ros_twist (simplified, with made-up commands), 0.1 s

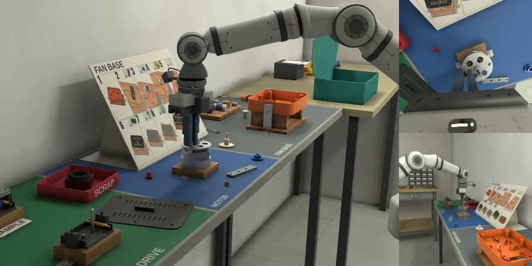R 553 477 90, 0 0 -100, 0 -100 0, 9. Camera -414 1533 498, 64 -72 -26, -74 -67 2

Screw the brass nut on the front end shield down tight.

twist: {linear: {x: 0.000, y: 0.000, z: 0.000}, angular: {x: 0.01, y: 0.00, z: -2.05}}
gripper: {position: 0.000}
